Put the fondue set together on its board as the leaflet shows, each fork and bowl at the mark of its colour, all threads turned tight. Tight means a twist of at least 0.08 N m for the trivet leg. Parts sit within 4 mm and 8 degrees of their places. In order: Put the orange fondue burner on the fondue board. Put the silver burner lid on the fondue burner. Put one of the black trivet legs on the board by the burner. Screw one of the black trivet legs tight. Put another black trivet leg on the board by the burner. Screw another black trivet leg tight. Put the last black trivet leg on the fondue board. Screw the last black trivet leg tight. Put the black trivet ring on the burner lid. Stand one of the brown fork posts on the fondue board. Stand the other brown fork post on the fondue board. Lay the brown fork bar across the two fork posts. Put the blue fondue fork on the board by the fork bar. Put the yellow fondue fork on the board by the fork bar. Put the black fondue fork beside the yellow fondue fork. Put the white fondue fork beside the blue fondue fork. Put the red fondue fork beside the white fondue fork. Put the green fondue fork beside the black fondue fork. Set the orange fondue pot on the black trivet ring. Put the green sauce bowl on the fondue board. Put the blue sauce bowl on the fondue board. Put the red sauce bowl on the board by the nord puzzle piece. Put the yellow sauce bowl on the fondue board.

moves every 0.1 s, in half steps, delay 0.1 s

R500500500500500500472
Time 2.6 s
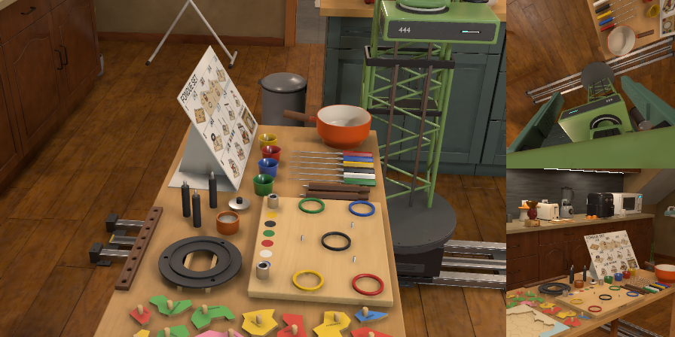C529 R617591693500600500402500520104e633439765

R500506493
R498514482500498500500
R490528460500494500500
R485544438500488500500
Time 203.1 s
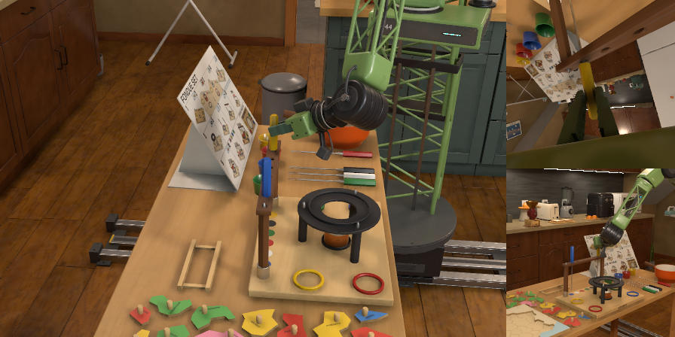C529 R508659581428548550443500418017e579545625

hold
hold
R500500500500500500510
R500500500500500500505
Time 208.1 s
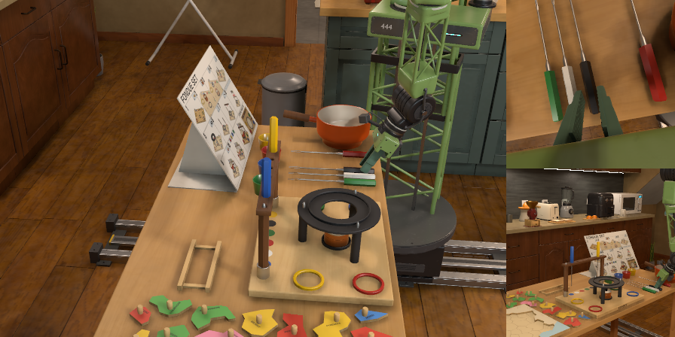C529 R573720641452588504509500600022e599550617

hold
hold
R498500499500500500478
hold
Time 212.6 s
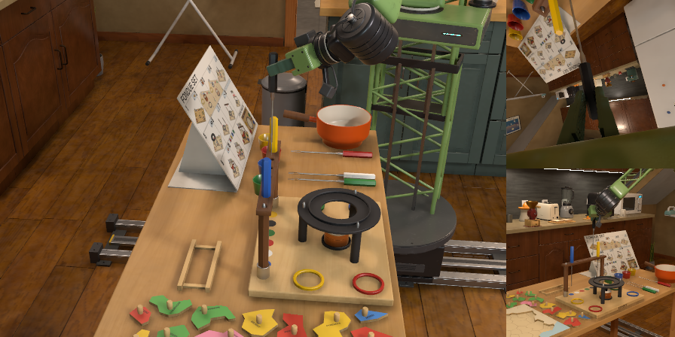C529 R507618571428548550443500418017e583527633

hold
hold
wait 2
R501510503
R500522504
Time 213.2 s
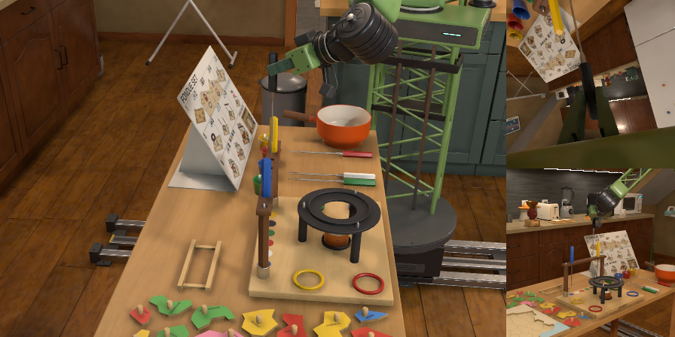C529 R507618571428548550443500418017e583527633

R499530502
R500534500
R500552500
R500572500
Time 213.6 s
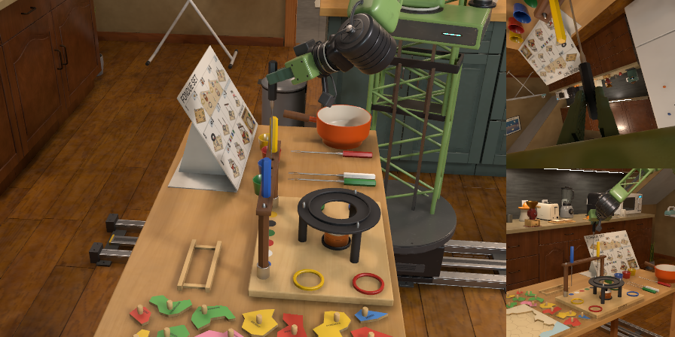C529 R507624572428548550443500418017e583530631

R500590500
R500594500
R500592500
R500584500
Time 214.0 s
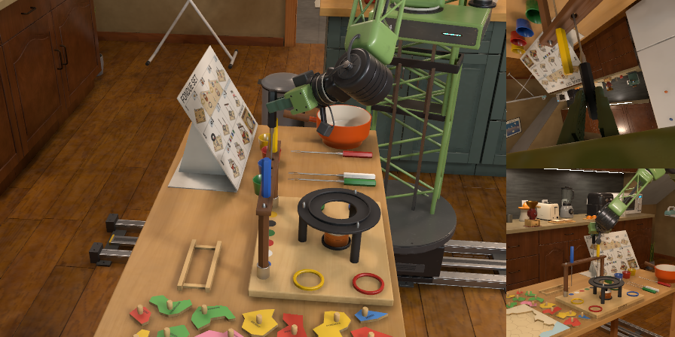C529 R507642572428548550443500418017e581540626

R500564500
R500544500
R500530500
R500522500
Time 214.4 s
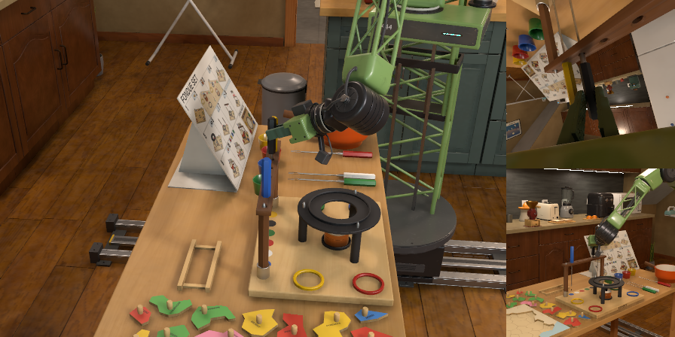C529 R507657572428548550443500418017e580550622

R500512500
hold
hold
hold
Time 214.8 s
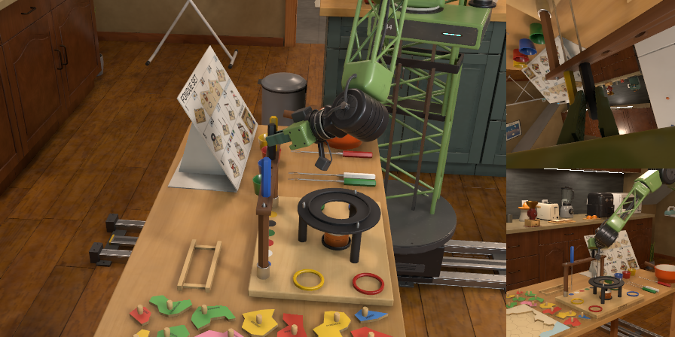C529 R507660572428548550443500418017e580552622

hold
R500500500500500500510
R500500500500500500505
hold
hold
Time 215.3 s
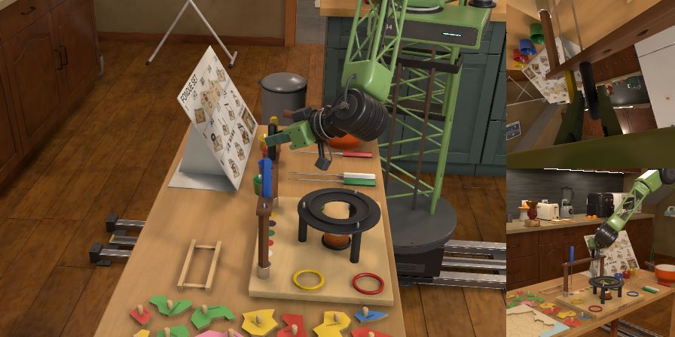C529 R507660572428548550443500418024e579552622

R501498498
R509494494
R519488489
R527484484
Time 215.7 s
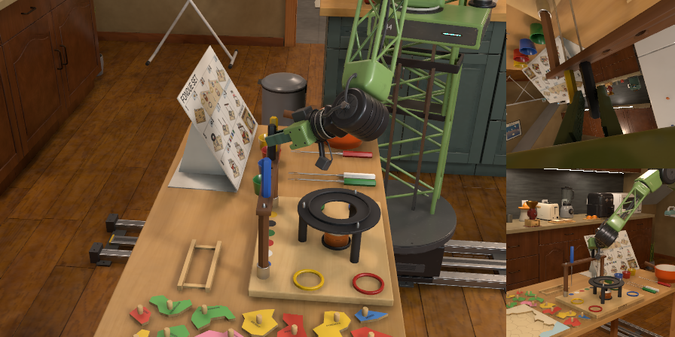C529 R507659571428548550443500418022e580552622

R532488487503498499500
R538504503510490495500
R545522522522480492500
R550534537534466488500
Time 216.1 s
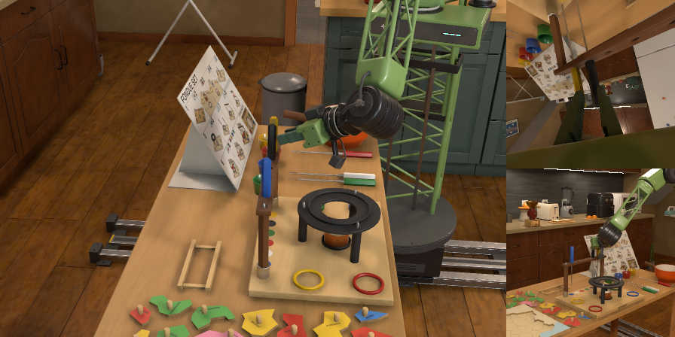C529 R514657569427547549446504416022e585550621

R556542543544454483500
R553540546550448482500
R547538545552446481500
R544540543554448480500
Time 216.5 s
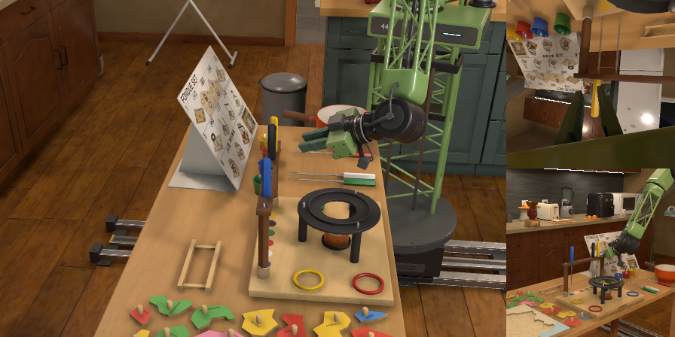C529 R526665578417542538477535409022e594545620

R539540542554448480500
R539538539552446481500
R537536538551446480500
R537536538552448479500
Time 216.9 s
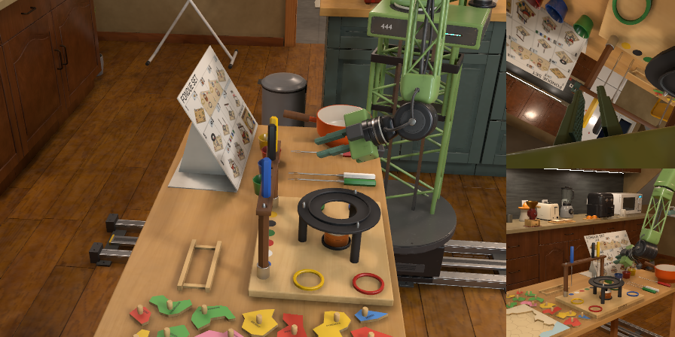C529 R535674587412543519518570431022e600542621

R536538540554448480500
R539540539552446481500
R539538539551446480500
R538538541554448480500
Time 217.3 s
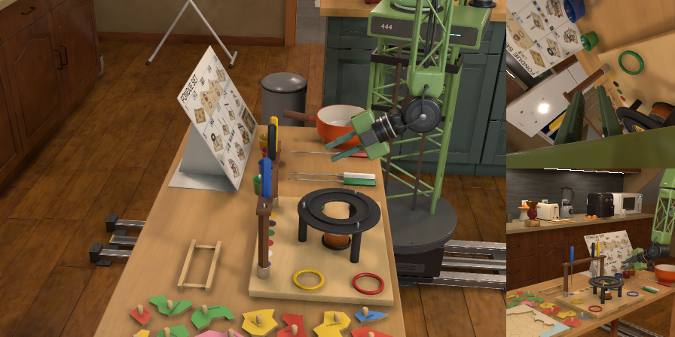C529 R543683596414551502550584477022e602538622

R538540541554448480500
R541542543551446480500
R541540548551446480500
R542540549554448480500
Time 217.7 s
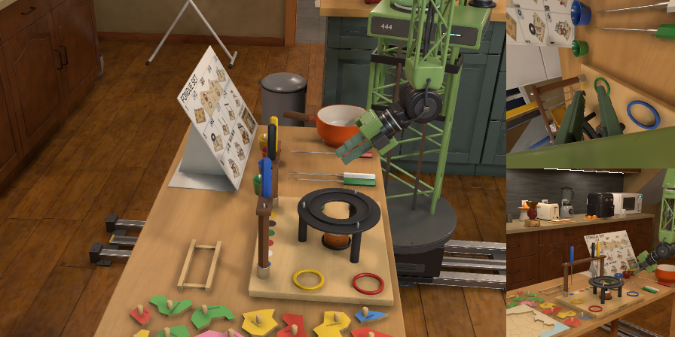C529 R552691605424565492559574533022e602536623

R544542550554448480500
R546542554554446480500
R549544558554446480500
R552544560551450480500
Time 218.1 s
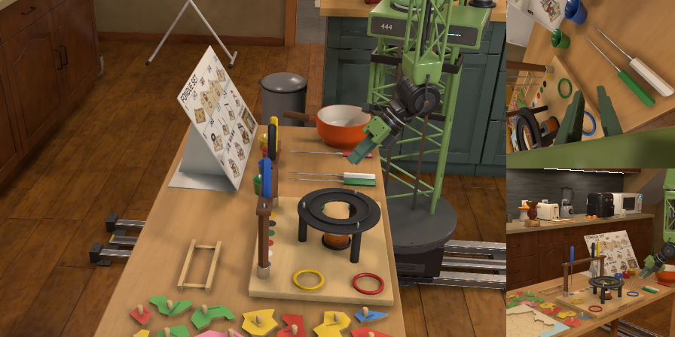C529 R562700616438578492544543579022e601535623

R554544561547454483500
R550542556538462486500
R540536545528472490500
R519530529516484494500
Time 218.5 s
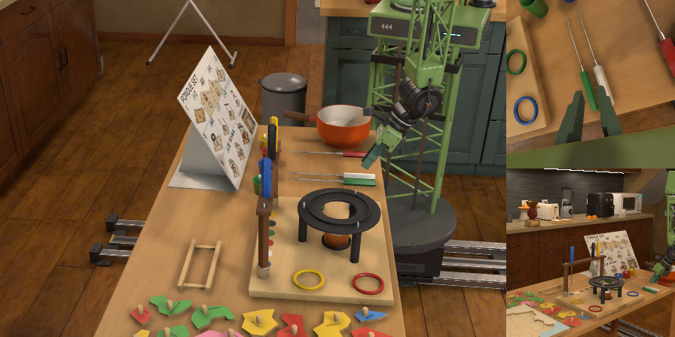C529 R573710629449586501515508599022e604540621

R500524512
R494514501
hold
hold
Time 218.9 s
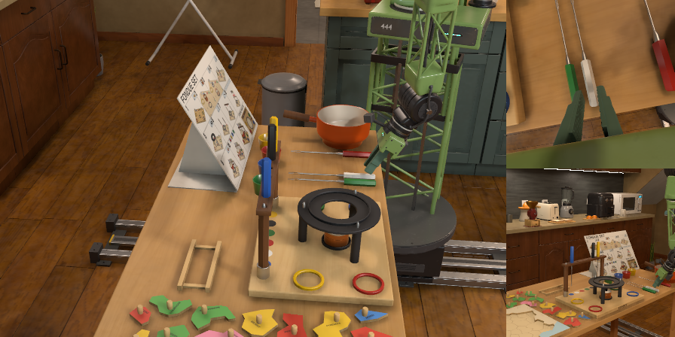C529 R575715633452587504508500600022e603545619

hold
hold
R494508501
R490516501
R488522500
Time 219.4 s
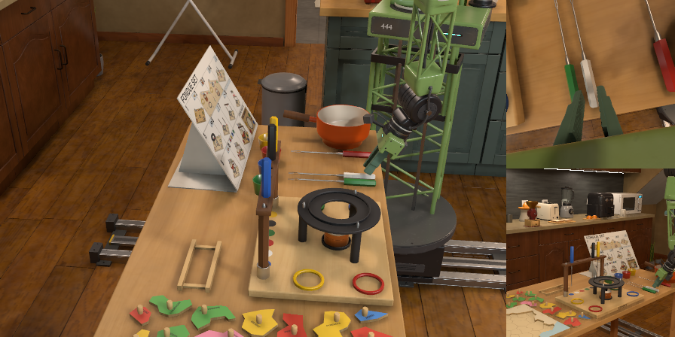C529 R574716633452587504509501600022e603545618

R490522501
R490518501
R493514500
R496508500
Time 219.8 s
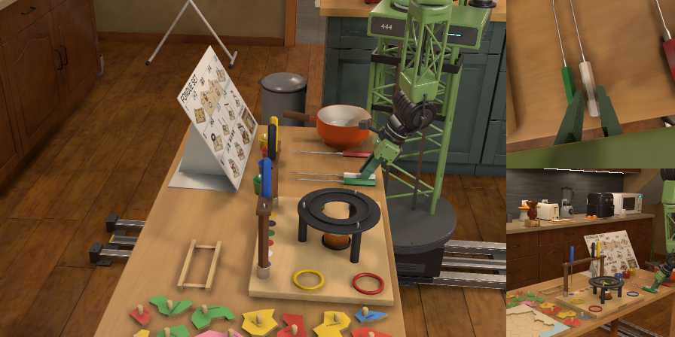C529 R572720633452587504509500600022e600550617

hold
hold
R500500500501500498478
R500500500
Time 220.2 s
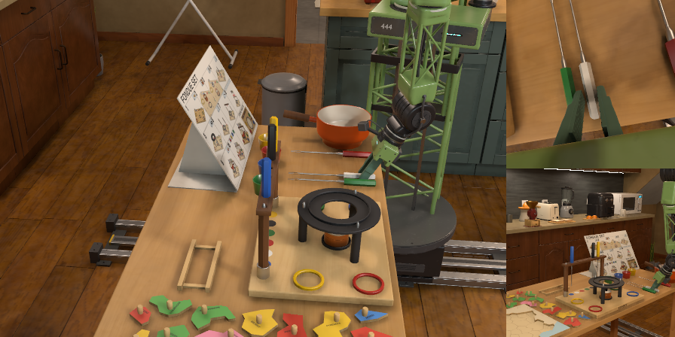C529 R572721633452587504509501600022e599551617

hold
hold
hold
hold
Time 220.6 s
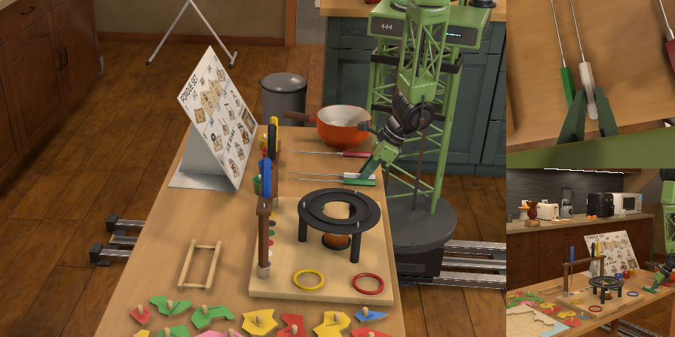C529 R572721633452588504509500600017e599551617

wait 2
R500490500
R501478498499502502500
R498474489496504502500
R494474472492508502500
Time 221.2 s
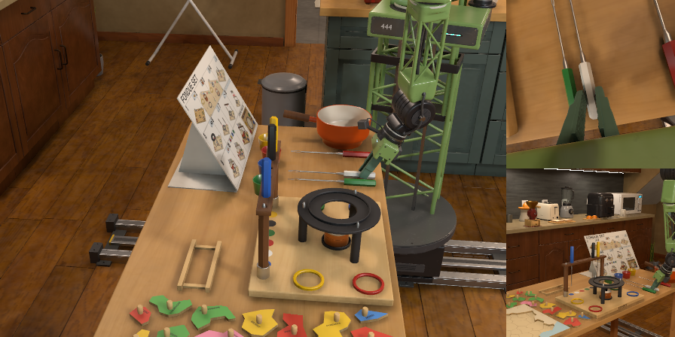C529 R572719633452588504509500600017e600549618

R489466447482516505500
R486452426475526510500
R479436408464538515500
R472422399456546517500
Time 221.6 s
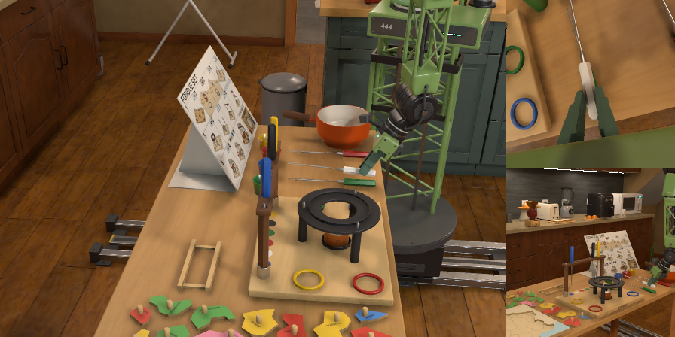C529 R569711622449586500521513597017e601541620

R471418401450550518500
R470418407448552519500
R468420413448552521500
R467420419448552521500
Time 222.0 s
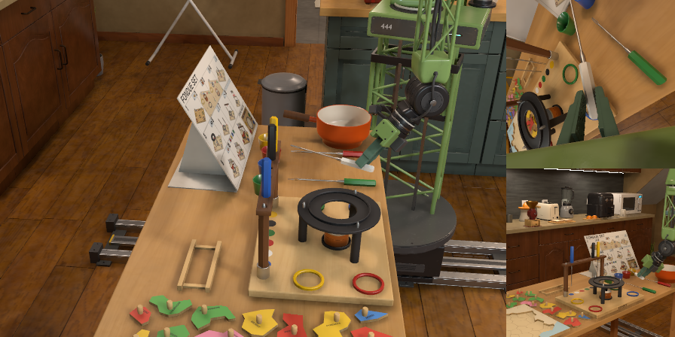C529 R563694601436577492550549572017e606531625

R468422424449550520500
R467422429449550520500
R465422432449552520500
R465424437449552520500
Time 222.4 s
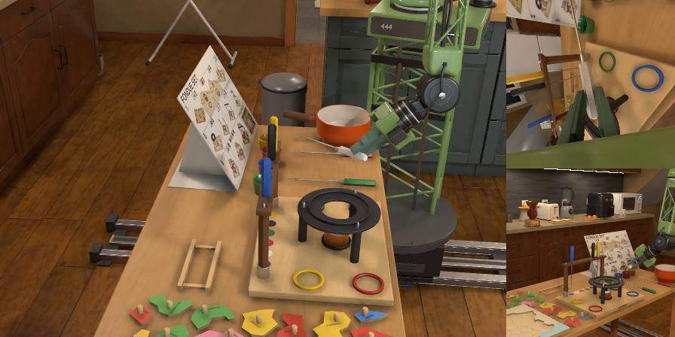C529 R556676584423563493560576524017e610527626

R464426438449552520500
R462426440448552521500
R461426442448552521500
R462426445449552520500
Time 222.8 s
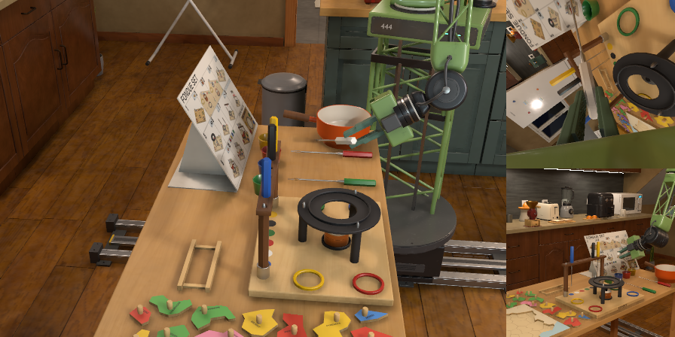C529 R549661572415552502550583476017e610528626

R459426445449552520500
R456426446449552520500
R452428445449552520500
R449428446452550519500
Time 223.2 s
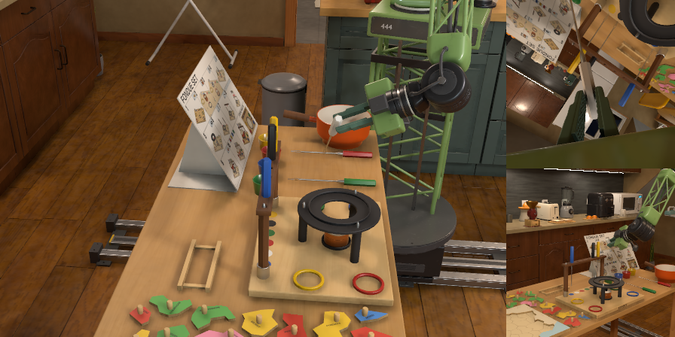C529 R539643559412543522515566427017e607532624

R445430448454548520500
R442434453455546518500
R439440458459542516500
R435446465461538516500
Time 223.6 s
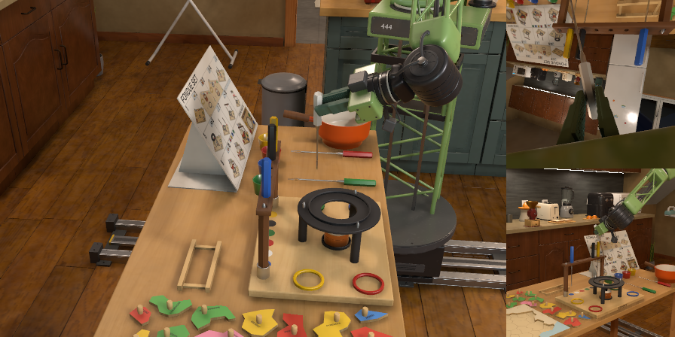C529 R528628547418543539476535410017e599542621

R430454472467534514500
R429464481472528513500
R431480489479522510500
R440492497484516506500
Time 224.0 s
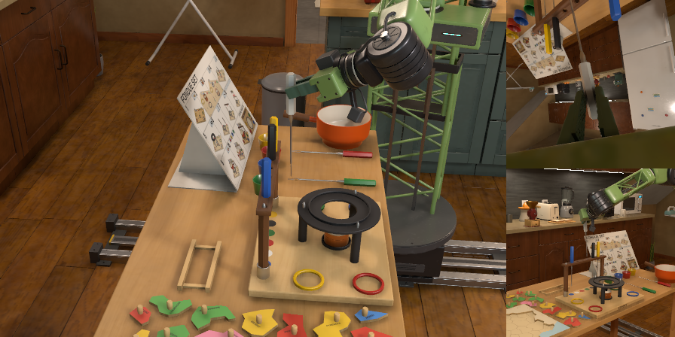C529 R513617541426547548449508414017e589555618

R461506501
R482512502496502502500
R496510500499500502500
hold
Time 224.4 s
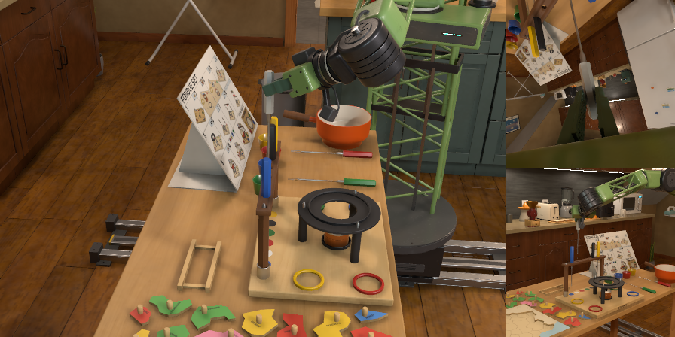C529 R505617541428548550443500418017e583562617

hold
hold
hold
R499510502502500501500
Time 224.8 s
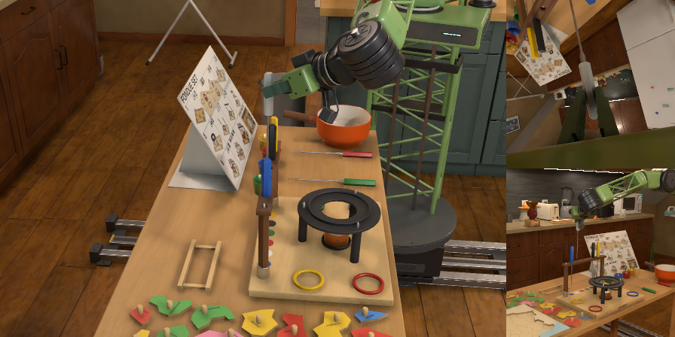C529 R504618541428548550443500418017e583562617

R499520502
R500530500
R500534500
R500550500
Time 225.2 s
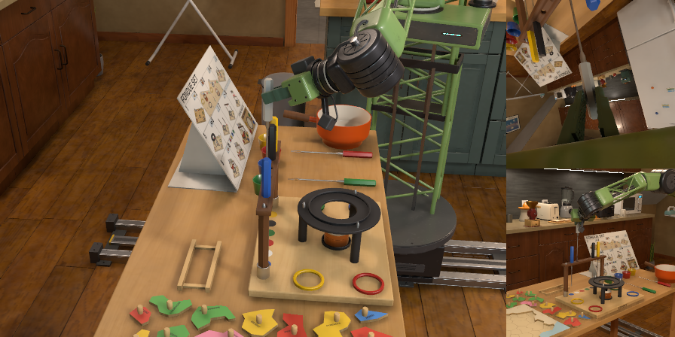C529 R504622541428547550443500418017e582564617

R500570500
R500588500
R500594500
R500592500
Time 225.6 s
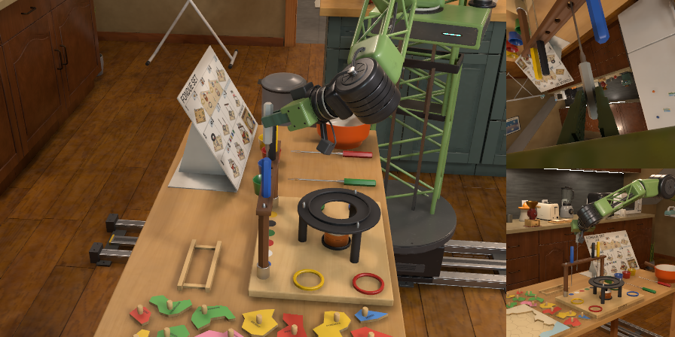C529 R504636541428547551443500418017e582572615

R500584500
R502564501
R500544500
R500530500
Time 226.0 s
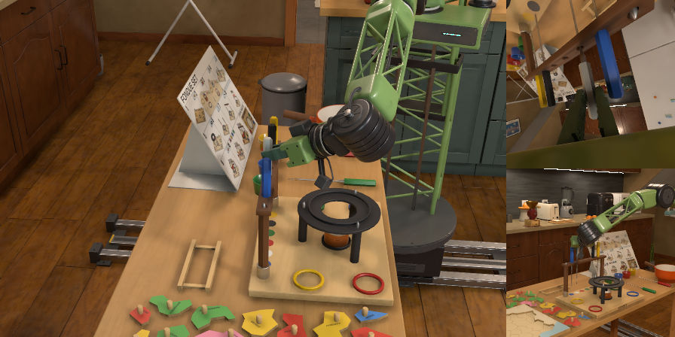C529 R504653541428547551443500418017e581583613

R500522500
R500510500
hold
hold
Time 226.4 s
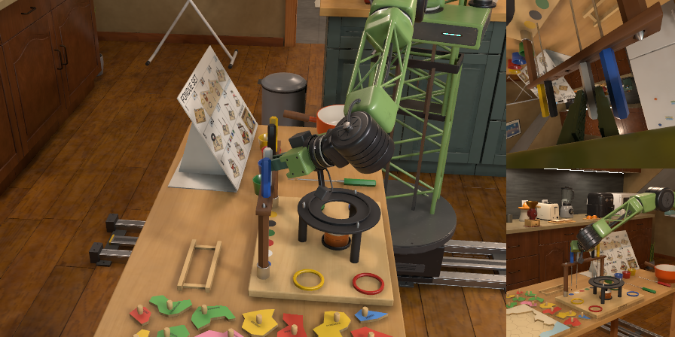C529 R504659541428547550443500418017e581586612

R500500500502500501510
R500500500502500501505
hold
hold
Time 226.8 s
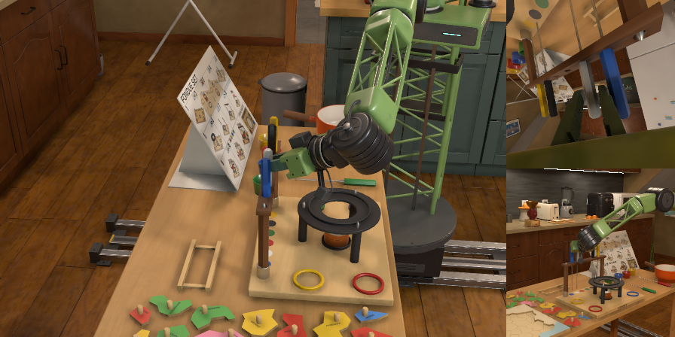C529 R504659541428547551443501418027e581587612

R504496498
R513492491
R523488486
R528486482
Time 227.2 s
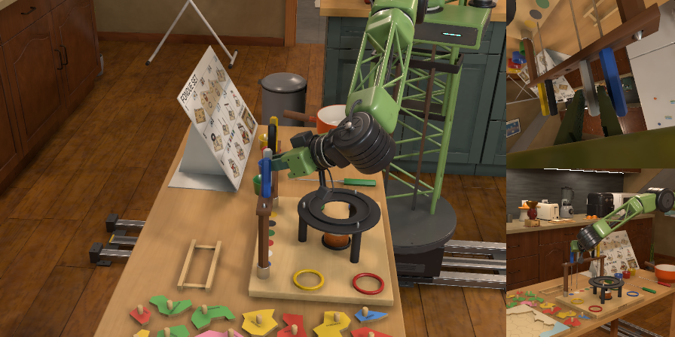C529 R505658540428547551443501418022e582587612

R532494487504498498500
R536510499507494497500
R542526513512488496500
R548534526519484493500
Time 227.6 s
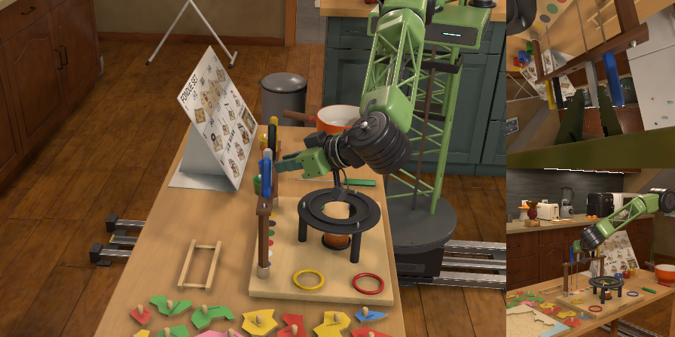C529 R512658538427546550445503417022e586587611

R554540537526478489500
R558542547532472487500
R557542556538468486500
R553542562541464484500
